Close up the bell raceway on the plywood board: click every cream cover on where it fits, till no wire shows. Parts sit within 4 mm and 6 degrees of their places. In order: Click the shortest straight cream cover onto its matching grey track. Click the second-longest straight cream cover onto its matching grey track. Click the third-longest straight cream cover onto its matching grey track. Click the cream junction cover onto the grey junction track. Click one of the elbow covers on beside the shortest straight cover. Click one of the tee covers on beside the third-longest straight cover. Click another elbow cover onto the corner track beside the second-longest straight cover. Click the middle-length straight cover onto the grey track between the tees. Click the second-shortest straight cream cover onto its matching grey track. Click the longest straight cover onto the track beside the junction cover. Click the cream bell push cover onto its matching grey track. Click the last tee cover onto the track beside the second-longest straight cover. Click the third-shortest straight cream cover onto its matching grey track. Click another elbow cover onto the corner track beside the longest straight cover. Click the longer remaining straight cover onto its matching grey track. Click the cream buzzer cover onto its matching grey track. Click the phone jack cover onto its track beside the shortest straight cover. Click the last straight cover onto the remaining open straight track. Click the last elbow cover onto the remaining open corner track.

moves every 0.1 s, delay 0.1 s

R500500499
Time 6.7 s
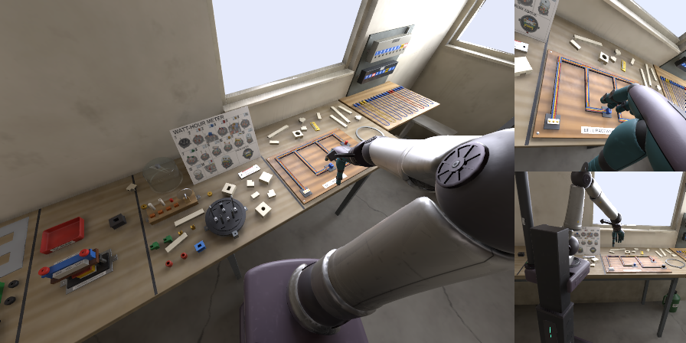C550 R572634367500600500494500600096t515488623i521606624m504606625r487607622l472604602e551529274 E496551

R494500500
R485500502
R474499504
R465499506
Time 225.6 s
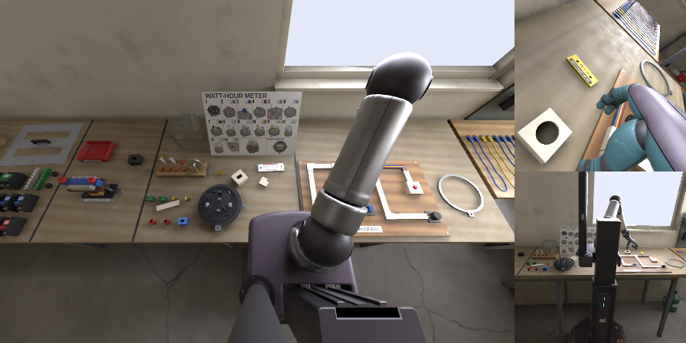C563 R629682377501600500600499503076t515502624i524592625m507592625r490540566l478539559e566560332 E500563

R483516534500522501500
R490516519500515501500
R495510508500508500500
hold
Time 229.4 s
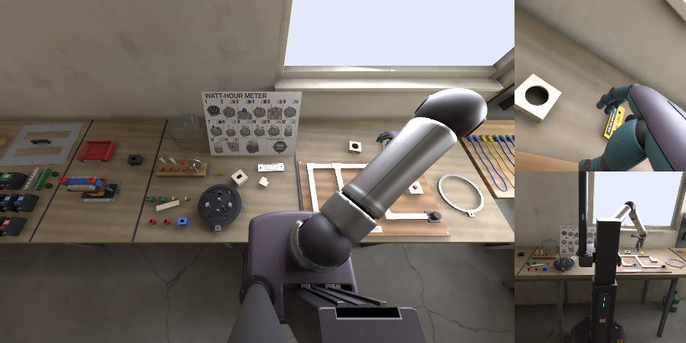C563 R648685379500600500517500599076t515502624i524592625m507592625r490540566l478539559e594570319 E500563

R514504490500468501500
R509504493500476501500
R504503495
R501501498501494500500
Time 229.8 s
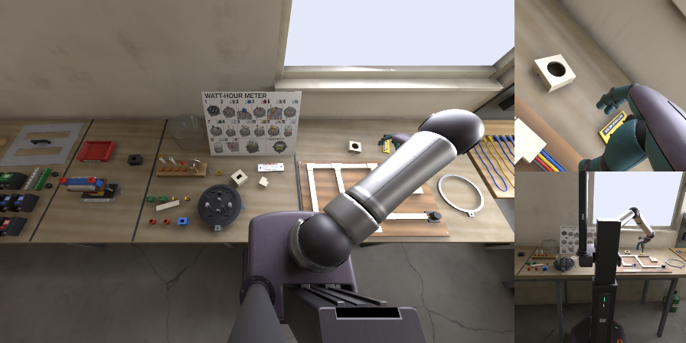C563 R653686375500600499476501597076t515502624i524592626m507592625r490540566l478539559e602581317 E500563

hold
hold
hold
hold
hold
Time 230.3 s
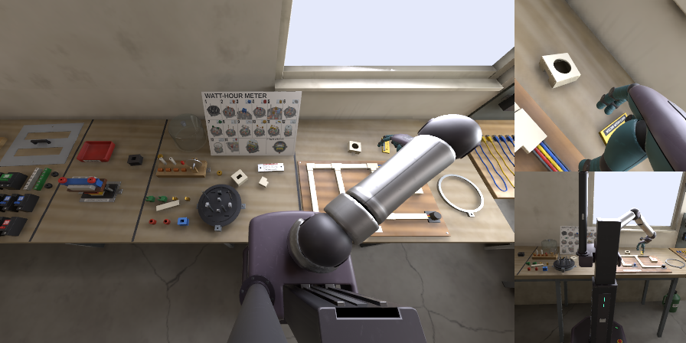C563 R654687375500600500470500596076t515502624i524592625m507592625r490540566l478539559e603582316 E500563

R498498499
hold
hold
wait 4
R489496505500506499500e490489507
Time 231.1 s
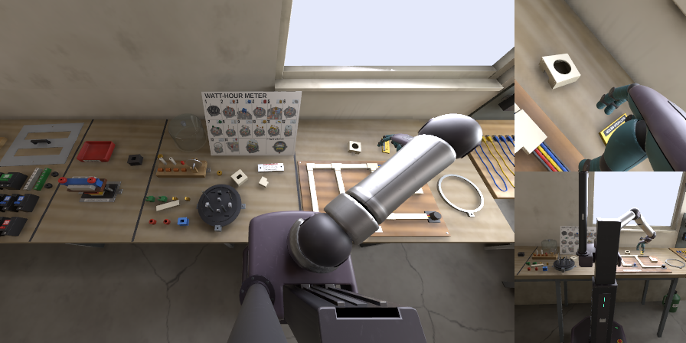C563 R654686375500600500471500596076t515502624i524592625m507592625r490540566l478539559e603582316 E500563

R477493510500512499500
R459493518500520499500
R447495523500525500500
R441498525500527500500
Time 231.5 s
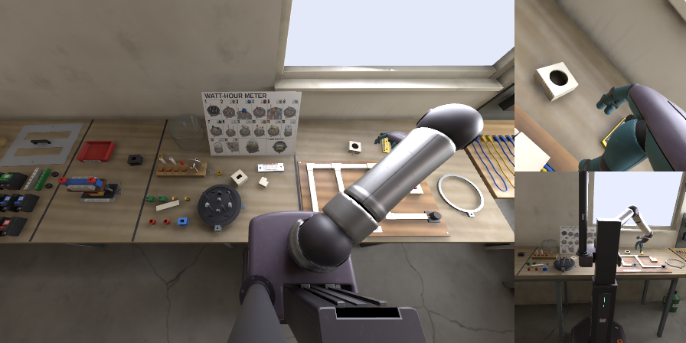C563 R647685378500600500483500598076t515502624i524592626m507592625r490540566l478539559e598575319 E500563

R443500524500526500500
R453504518500522500500
R466507513499517500500e485492507
R481507506499510500500e492498505
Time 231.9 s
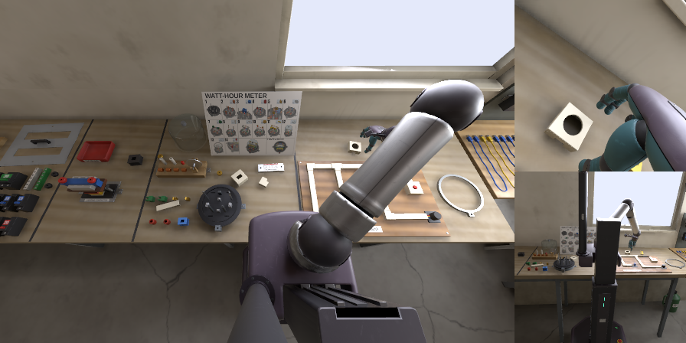C563 R628685387500600500514500599076t515502624i524592626m507592625r490540566l478539559e588565321 E500563

R491503503e496500504
Re499500501
hold
hold
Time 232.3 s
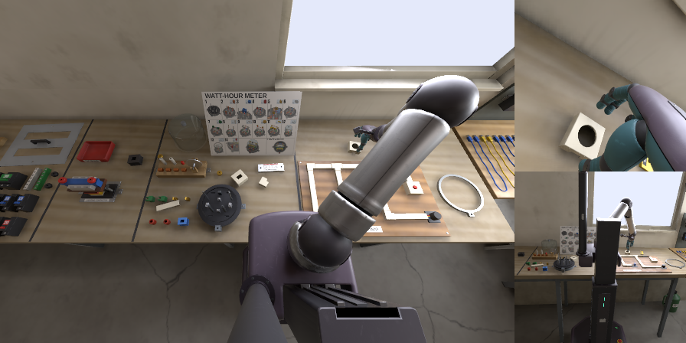C563 R623687389500600499523501597076t515502624i524592626m507592625r490540566l478539559e586564322 E500563

R500509499t500506500i500496500m500495500
R500519498
R499522498501500500500t500506500i500496500m500495500
R499517498t500505500i500495500m500495500
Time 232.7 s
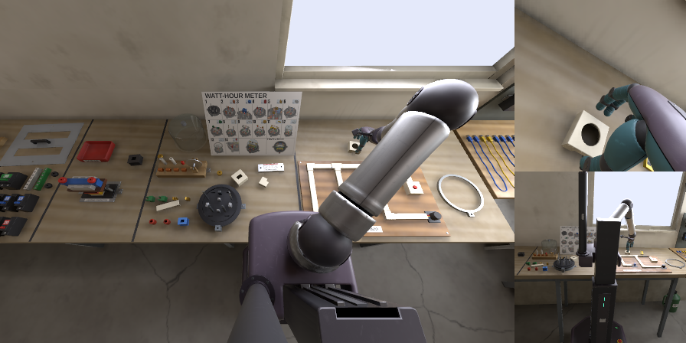C563 R624691389500600499522501597067t515507624i524589625m507588625r490540566l478539559e588566322 E500563

R499509499t500505500m500495500
R500504499t500505500i500495500m500495500
Rt500504500i500495500m500495500
Rt500504500i500495500m500495500
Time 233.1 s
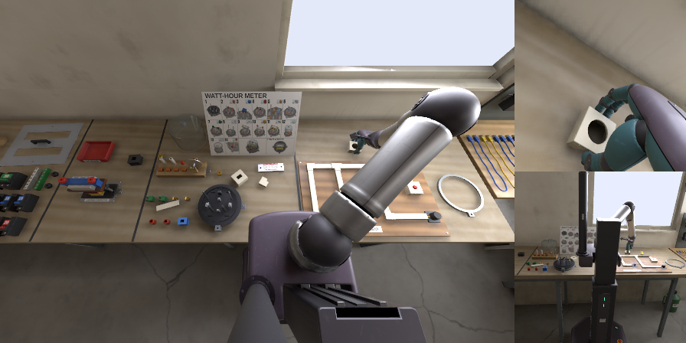C563 R623695389500600500522500597056t515512624i524584625m507582625r490540566l478539559e592570321 E500563

Rt500499500i500495500m500500501
Ri500499500m500501500
R499498499t500508500i500497500m500497500r500500499
R499495499t501518498i499494499m500492498r500500497l501500497
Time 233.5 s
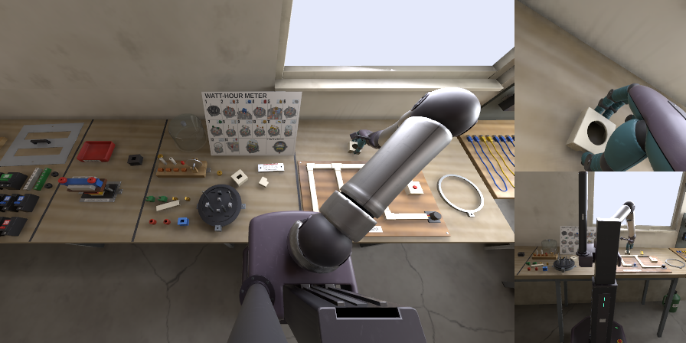C563 R624695389500600500522500597056t515511624i524580626m507581625r490540566l478539559e592570321 E500563

R500484497500503500500t502524497i499490499m499489498
R503472493500506500500r500500497
R513464480500512500500t501522496i499488498m499488497r500500497l501500497e484470488
R524463464500518500500e488468480
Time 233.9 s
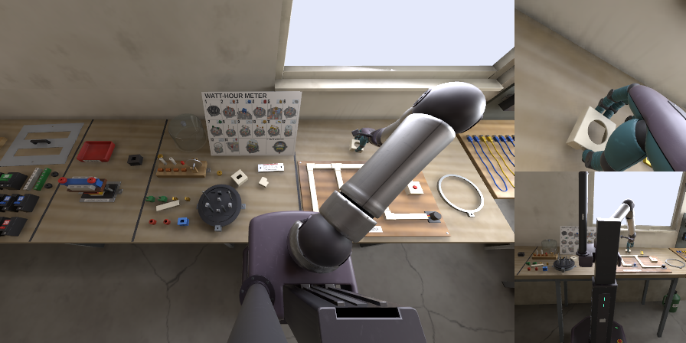C563 R624689387500600500527500596051t515514625i523580625m506580625r490540563l479539557e589566320 E500563

R535471448500523500500r500500497e496471473
R541480439500526500500r500500497l500500498
R545489435500527500500
R546494434499527500500
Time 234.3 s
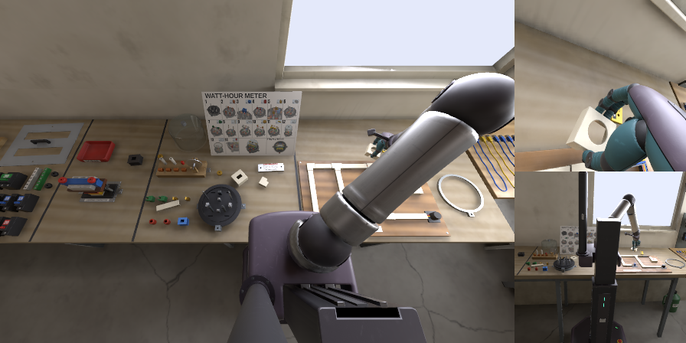C563 R637679370500600501552499585051t515514624i523580625m506580625r491540559l479539554e587556312 E500563

R545497433499527500500t501523496m500489498r499501498l500501498
R546498432499527500500e504498493
R546499433500527499500e508501491
R546499432500527499500e513503487
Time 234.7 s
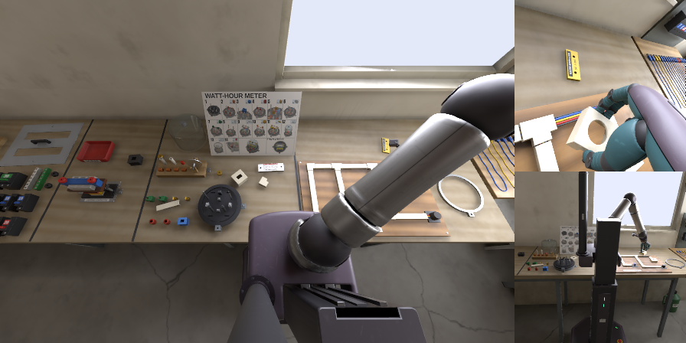C563 R653678347500600500577500564051t515514624i523580625m506580625r490541557l479540552e588553308 E500563

R546500432500527499500r500502499l500501499e516504483
R546499433500527500500e519505479
R546499433500527500500e522507474
R546499434499526500500
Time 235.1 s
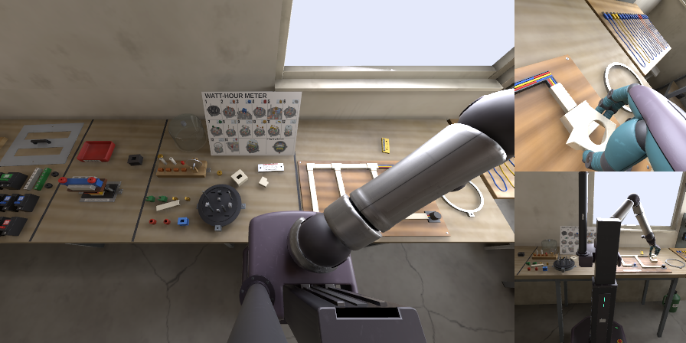C563 R669678323500600500594500535051t515514624i523580625m506580625r490542556l478541551e593555302 E500563

R542503439499525500500
R536507448500522500500
R523516465500516499500
R512523481500511499500
